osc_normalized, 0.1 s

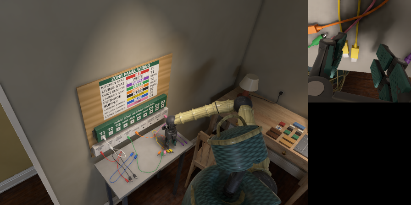R 708 -86 59, -8 -2 -100, 19 -98 0, 54. Camera -235 454 1332, 72 -29 -63, -34 -94 5

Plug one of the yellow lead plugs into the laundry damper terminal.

[0.023, 0.014, -0.010, 0.015, -0.108, 0.045, 0.75]
